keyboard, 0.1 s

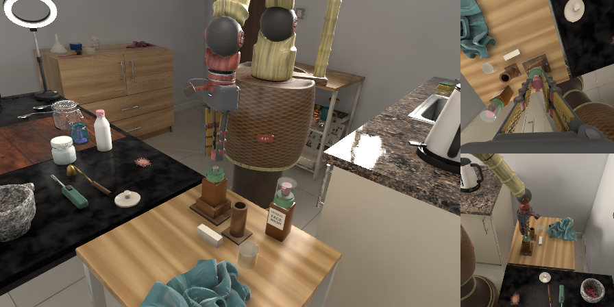R -9 360 700, -1 100 -1, -49 0 87, 23. Base. Camera 553, 3 46 89, 100 -8 0

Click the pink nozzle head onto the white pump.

> f6 x10
